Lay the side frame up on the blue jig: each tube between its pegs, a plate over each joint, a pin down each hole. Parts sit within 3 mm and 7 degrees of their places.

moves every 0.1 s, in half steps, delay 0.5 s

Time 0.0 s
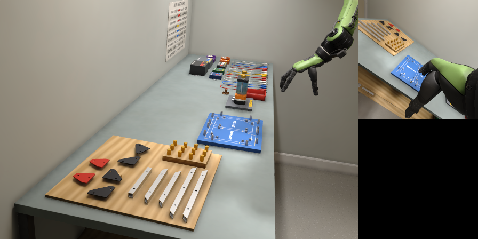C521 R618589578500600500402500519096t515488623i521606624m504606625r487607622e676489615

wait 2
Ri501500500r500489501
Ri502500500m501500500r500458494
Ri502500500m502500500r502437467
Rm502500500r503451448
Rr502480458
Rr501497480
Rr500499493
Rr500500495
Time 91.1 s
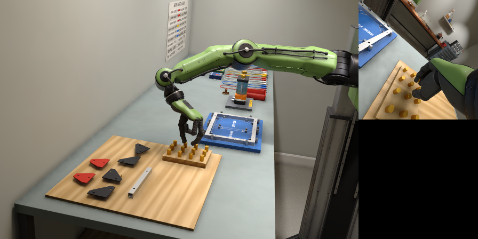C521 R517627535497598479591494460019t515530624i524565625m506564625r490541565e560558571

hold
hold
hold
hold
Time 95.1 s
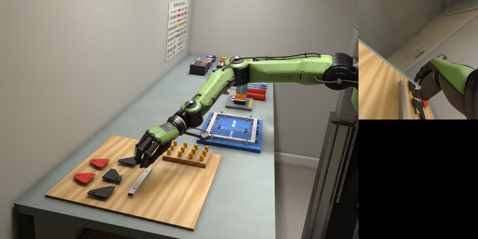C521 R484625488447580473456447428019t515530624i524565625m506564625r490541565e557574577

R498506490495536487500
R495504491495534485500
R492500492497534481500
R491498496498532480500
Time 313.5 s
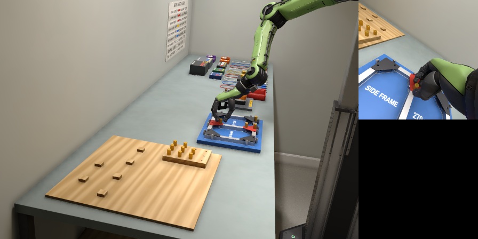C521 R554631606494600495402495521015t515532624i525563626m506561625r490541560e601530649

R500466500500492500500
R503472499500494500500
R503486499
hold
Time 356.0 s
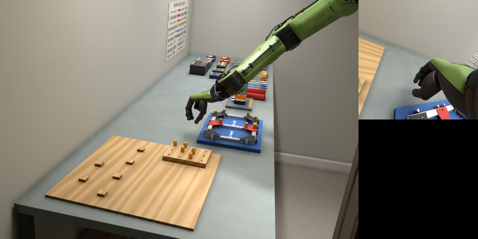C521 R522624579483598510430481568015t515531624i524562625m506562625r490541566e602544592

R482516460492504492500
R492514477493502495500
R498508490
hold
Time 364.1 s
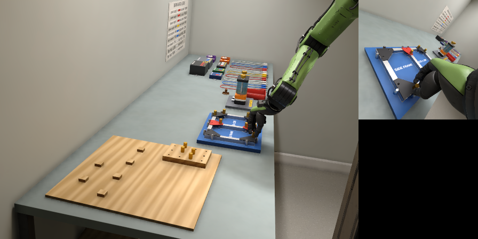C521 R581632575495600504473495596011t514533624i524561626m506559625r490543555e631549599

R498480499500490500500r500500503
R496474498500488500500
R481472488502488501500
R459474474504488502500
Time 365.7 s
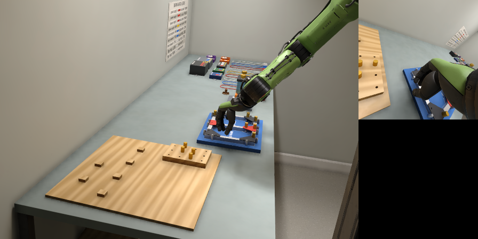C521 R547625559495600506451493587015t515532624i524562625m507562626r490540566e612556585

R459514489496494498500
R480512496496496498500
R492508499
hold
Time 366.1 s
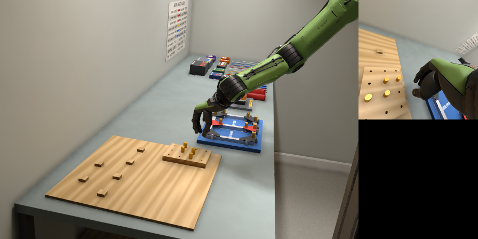C521 R526625551498600503443496582015t515532624i524562625m507562626r490540566e600559571

hold
hold
hold
hold
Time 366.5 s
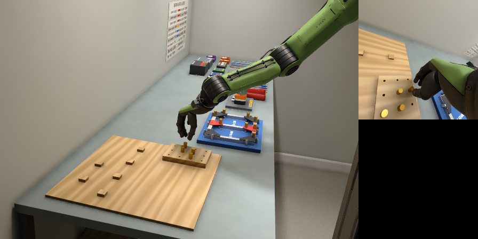C521 R516627547500600500439500579015t515532624i524562625m507562626r490540566e594559562

hold
R500500500
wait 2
R500504500500494500500
R500510500500486500500
R500514500500484500500
R500514500500484500500
R503514499500486500500
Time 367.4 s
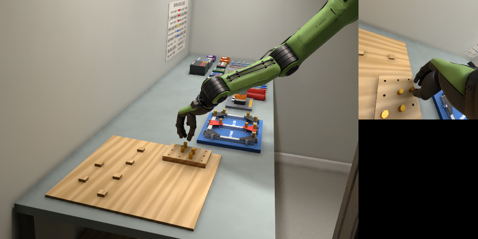C521 R515628547500600500439500579015t515532624i524562625m507562626r490540566e594559562

R503512499500486500500
R501512498500488500500
R500512500500488500500
R500510500500490500500
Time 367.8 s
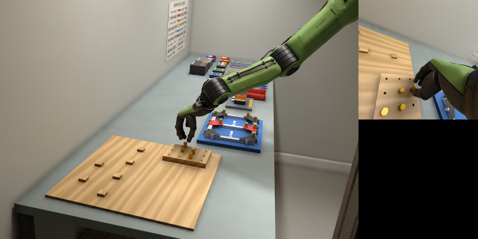C521 R515629547500600500433500574015t515532624i524562625m507562626r490540566e595559563

R500508500500492500500
hold
hold
hold
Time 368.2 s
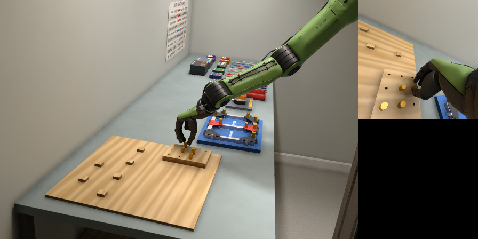C521 R515632547500600500426500567015t515532624i524562625m507562626r490540566e596559564

Rt500505500i500495500m500494500
hold
Rt500505500i500495500m500494500
Rt500499500i500495500m500499500
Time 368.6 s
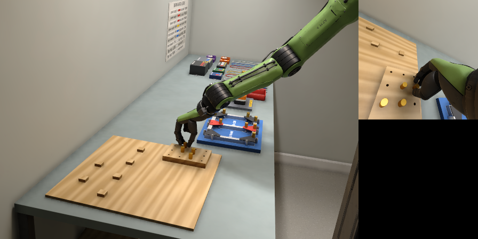C521 R515634547500600500422500563015t515532624i524562625m507562626r490540566e597560565

R500496500500504500500i500495500
R500492500500508500500t500505498i499499499m499497498
R500486500500512500500t501513497i499498499m499494498r500500498
R500484500500514500500t501512497i499499499r500500497
R500480500500520500500i499496498m500495498r500500497
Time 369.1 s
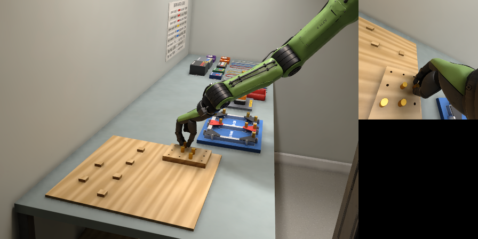C521 R515634547500600500422500563007t515535625i524558625m507557626r490540566e597560565

R500476500500524500500i498495498m500494497r500500497
R502470501501526503500t501510497r500500497
R507466509502522505500r500500497
R519458527506504511500i499494498r500500497
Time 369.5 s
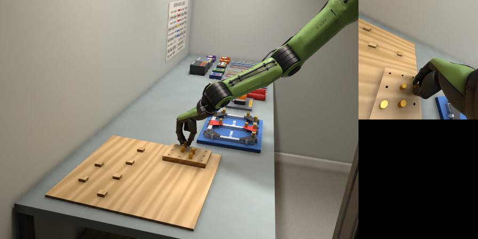C521 R515632547500600500426500567005t515536624i524556625m506556625r490540565e596559564

R534456549510486517500t500511496r500501497
R546470571510478517500m500494497
R553490585509478515500t500513496i499493498m500493497r500501498
R554500590507478509500t500513495i499493497r500501499
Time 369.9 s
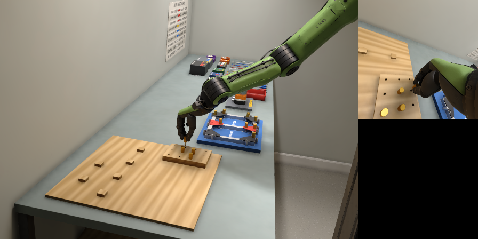C521 R515628547499600500437500578004t515537624i523557625m506556626r490540561e594559563

R549502590507478505500r500501499
R547502591506480502500r500501499
R544502596503484499500
R541502599502486496500
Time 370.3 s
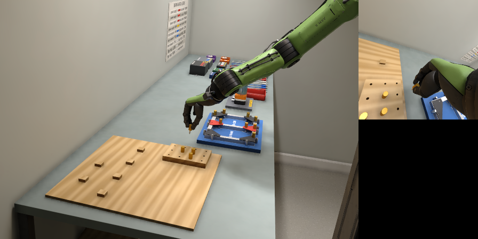C521 R521620557489599505434489575004t516537624i524557625m506556626r490541558e600553579

R536504602501488492500
R532506600501490487500
R531510593498492484500
R531520571497496486500
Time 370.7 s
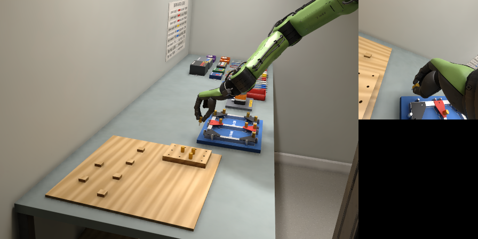C521 R531619576483598508424482563004t516537624i524556625m507556626r490542556e604536599

R528526548496498490500
R522522526496500494500
R514514514497500497500
hold
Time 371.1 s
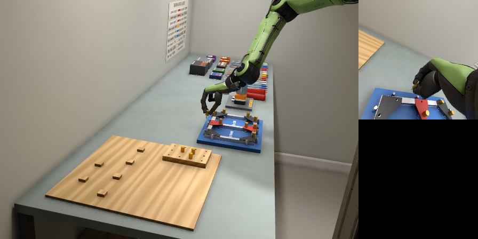C521 R539620597487599507418485555004t516537624i524556625m507556626r490542556e599516606

R503502499
hold
Rt499513496m499492496r500501500
hold
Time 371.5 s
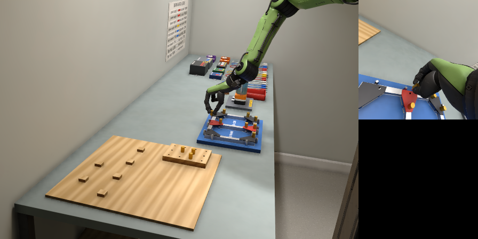C521 R544624608495600503416494554004t516537624i524556625m507556626r490542556e600514608

hold
hold
R498504499501496498500
R499506497502490496500
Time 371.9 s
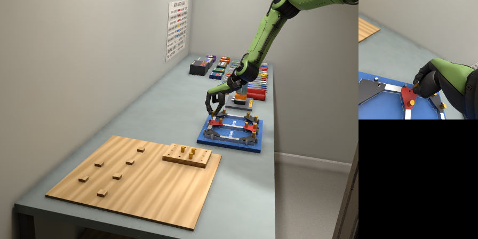C521 R545625608495600503416495554004t516537624i524556625m507556626r490542556e601515608

R499508497502488494500
R500508500502490496500
R500510500501494498500
R498512499
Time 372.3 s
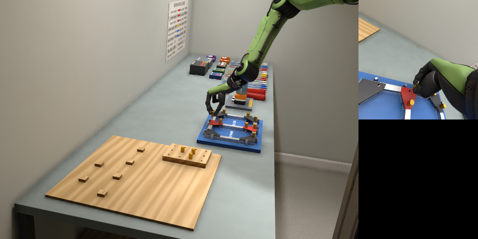C521 R545625608495600503416495554003t515537624i524556625m506555625r490543556e601515608

R500516500500498500500
R501518498
R501514498
R500510500
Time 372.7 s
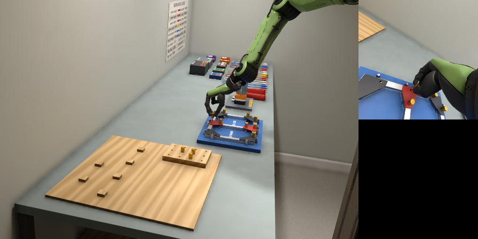C521 R545627608498600504412497548003t515537624i524556625m506555625r490543556e603517608

hold
hold
hold
Rt500506498i499497499m500496498
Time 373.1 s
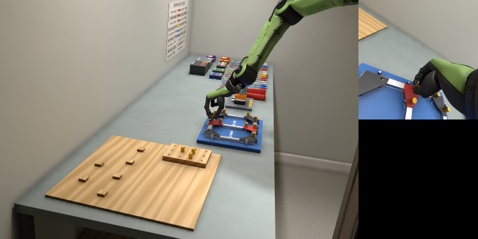C521 R545630608498600504411497546003t515537624i524556625m506555625r490543556e606521608

Rt500501500i500499500m500499500
Rt500499500i500502500m500502500
R501500498t500498500i500503500m500503500
Rt500497500i500504500m500504500
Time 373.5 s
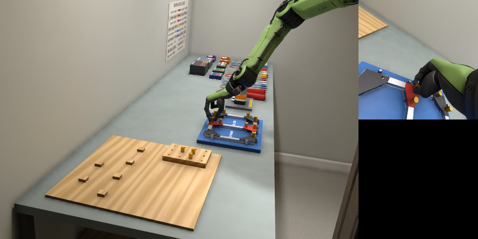C521 R545632608498600504411497546003t515537624i524556625m506555625r490543556e607523608

Rt500497500m500503500
Rm500503500r500499501
Rr500498505
Ri499500500r500497506
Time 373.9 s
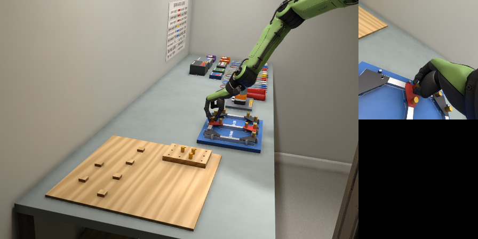C521 R545632608498600504411497546006t515536625i525557625m506556626r490543556e607523608

Rr500498506
R500494500i499501500r500499505
R500486500r500500504
R498480499
